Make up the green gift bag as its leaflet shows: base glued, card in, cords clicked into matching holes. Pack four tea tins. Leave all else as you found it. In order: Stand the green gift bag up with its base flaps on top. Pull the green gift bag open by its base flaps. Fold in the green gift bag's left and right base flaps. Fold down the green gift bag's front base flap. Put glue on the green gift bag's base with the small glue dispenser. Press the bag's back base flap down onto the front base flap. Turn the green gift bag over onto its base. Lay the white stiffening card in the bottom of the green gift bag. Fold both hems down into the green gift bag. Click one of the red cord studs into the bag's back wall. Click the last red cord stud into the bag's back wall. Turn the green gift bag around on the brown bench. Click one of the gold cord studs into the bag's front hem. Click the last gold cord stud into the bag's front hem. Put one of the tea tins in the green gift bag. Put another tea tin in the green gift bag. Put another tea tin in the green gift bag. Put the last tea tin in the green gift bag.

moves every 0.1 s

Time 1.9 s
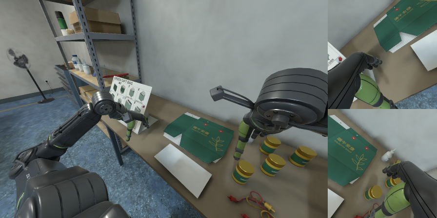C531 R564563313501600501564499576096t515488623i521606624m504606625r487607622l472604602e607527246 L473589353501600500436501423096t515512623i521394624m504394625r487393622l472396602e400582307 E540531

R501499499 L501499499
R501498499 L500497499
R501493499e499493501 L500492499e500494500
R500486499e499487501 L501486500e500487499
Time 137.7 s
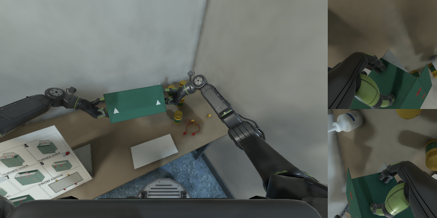C550 R500608371400500497499600509054t516512624i524581626m506581625r490540564l478539557e581595301 L434608352594503533496402521059t516490624i523417626m506416625r490460566l478461559e376561268 E500550

R497501499508495502500m499499500r500500497 L505498500509505500500
R497501498508495502500t499503500m500501500r500500497l501501498 L505498500509505500500m500502501
R497501498508495502500t499501500i500501500r500501498l500501498 L505499500508506500500
R497501498508495502500t499500500m500502500l500500499 L505499500508506501500
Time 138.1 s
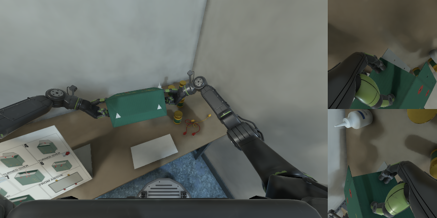C550 R500608371401497489495598520052t516513624i524581626m506580624r490541561l479540555e580596301 L434608352597501526499400509059t516490624i524416625m506416626r490460566l478461559e376562268 E500550

R497501499508495501500t499499500i500502500r500501501l500500501 L505499499508506501500t500501500
R497501499509495501500 L506499499508506502500t499501500m500502500
R497501499509495501500m500502501r500500502l500500502 L506499499508506502500
R496502498509495501500 L506500499508506502500m500499500
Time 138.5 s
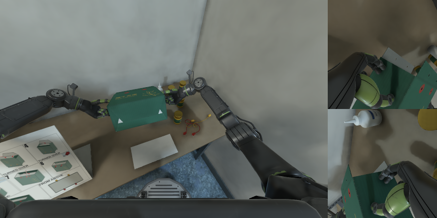C550 R500609371402497481491594532055t515512624i524582626m506581624r490541562l479540556e579596301 L434609352598502518503400497058t515489624i524416625m506418626r490460566l478461559e377563268 E500550

R496502499509495501500t500499501r500499502l500499502 L505500499508506503500i500502500
R496502499508495501500 L505499499508506503500
R497501499508495501500 L506500499508506503500
R497502498511494501500t501500500 L506501498509508504500
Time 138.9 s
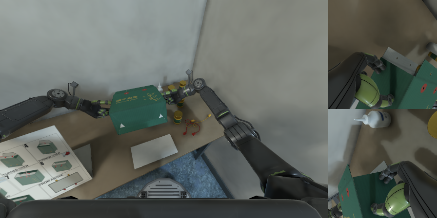C550 R500610372404498473487589543056t514511625i524582626m506581625r490540564l479539558e578597301 L434610351599506510508401485058t514490624i524416625m506417626r490460566l478461559e377563268 E500550

R496504499514493501500r500500501 L506502498512510507500i500502500
R496506499516492501500 L505504498514511509500
R496506499518491500500m500502500l500500501 L506504498514511509500
R496500498518492499500 L506498498514509509500t502501500
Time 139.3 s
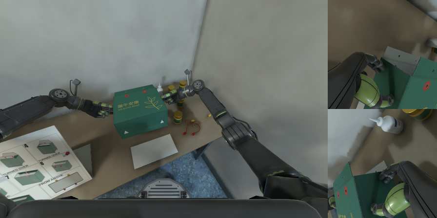C550 R500613372407506463480576562057t515510624i524582625m506583625r490540565l478539558e575597301 L434613350598519498517408464059t514490624i523416625m506417626r490460566l478461559e377563268 E500550

R496489498518493499500 L506487497514508509500i501502500
R497482497518493499500i500501500 L506479497514506509500
R497480497518493499500 L506477496515504509500
R496481498518494500500 L506479496515503508500t503500501
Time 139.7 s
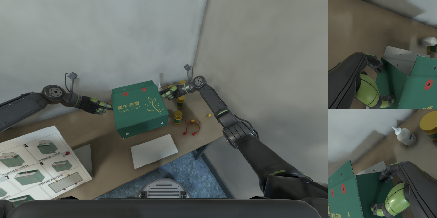C550 R500607372411518457475558577058t514510624i523582625m506583625r490540565l478539559e576596302 L434606349594534497527421445059t514491624i523416625m506417626r490460566l478461559e375560264 E500550

R496481498518494500500 L506480496515503508500i502502501
R497483497518495499500 L506482496514503508500
R497484497518496499500 L507483496514502508500
R497487497518496499500 L507485496514502508500
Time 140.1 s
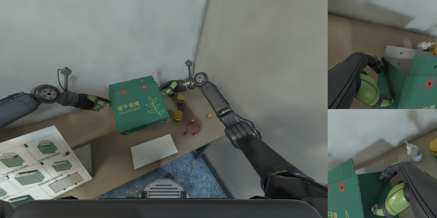C550 R500600372415531459470536588057t514511624i523583625m506583625r490540565l478539559e578596302 L435600348588546503535438429058t515490625i524416626m506417626r490460566l478461559e373556258 E500550

R497490496518496499500 L506488496514502509500t501498500i500502500m500501500
R497493496519496499500 L506491496514502509500t501494499i500503499m500503499r500500497l501500498
R497496496519497499500 L506494495514502509500
R497498496518498499500 L506497495514502510500t501494499i501504500r500500497l501500497
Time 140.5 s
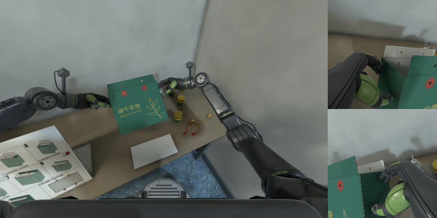C550 R499599372417544466467511594057t514511624i523583625m506583625r490540565l478539559e580597300 L435598346581558512541460418052t515485624i523417625m506419625r490460563l479461557e371554253 E500550

R498498496517498500500 L506498496514501510500t500498500i501503500r500500497
R498498496518499500500 L507497496514501510500t500501500i501502500m500499500l500500498
R498499496518500499500 L507497495514501510500t500503500r500499498l500499499
R498499496518500499500 L506497495514501510500i501500500m500498500r500499500
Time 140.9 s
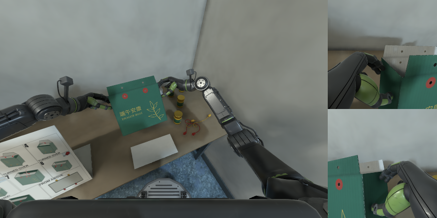C550 R499598372418553478467486593057t513511624i523583625m506583625r490540565l478539559e581601296 L435598345570566525546484413053t515485624i522417625m506419625r490459561l479460555e371554249 E500550

R497499496518500500500 L506498496513500510500t500503500l500500501
R498499496514500500500 L506498497510501508500r500500502
L506498498505501503500l500501502
L505498499502501500500t501502500r500500502
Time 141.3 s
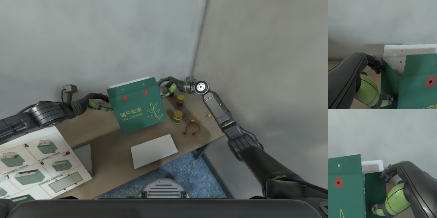C550 R499598372418556488468472590057t514511624i523583625m506583625r490540565l478539559e582604293 L436598345564569533548498412055t514487624i522417625m506418625r490459563l479461557e370554248 E500550

Ll500500502
Lr500500502
R498500497504500500500 L505499498503501502500i502500501
R497500496511501500500 L506499497508500507500
